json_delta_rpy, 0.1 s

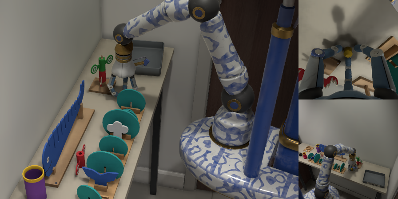R 488 19 19, 0 0 -100, -33 94 0, 36, tips 0 -26 146, 23 13 147, -22 13 146. Base. Camera -233 1362 1135, 33 -73 -60, -90 -44 3

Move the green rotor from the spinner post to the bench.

{"arm": {"position": {"x": 0.0, "y": 0.0, "z": 11.1}}}
